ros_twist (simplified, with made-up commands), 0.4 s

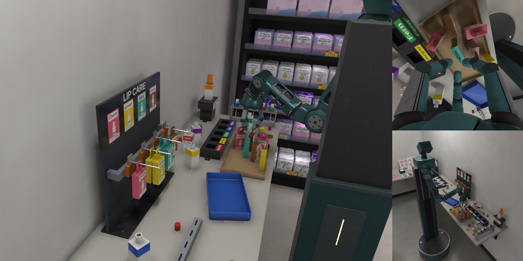R 274 356 154, 0 0 -100, -84 -55 0, 23, tips 0 -20 153, 17 10 153, -17 10 153. Base. Camera -1055 246 708, 88 23 -41, 28 -96 5

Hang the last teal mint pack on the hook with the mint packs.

twist: {linear: {x: -0.001, y: 0.002, z: -0.045}, angular: {x: 0.00, y: 0.00, z: -0.02}}
gripper: {position: 0.023}
thumb: {thumb_x: 0.000, thumb_y: 0.000, thumb_z: 0.000}
index: {index_x: 0.000, index_y: 0.000, index_z: 0.000}
middle: {middle_x: 0.000, middle_y: 0.000, middle_z: 0.000}
cmd_vel: {linear: {x: 0.000, y: 0.000}, angular: {z: 0.000}}
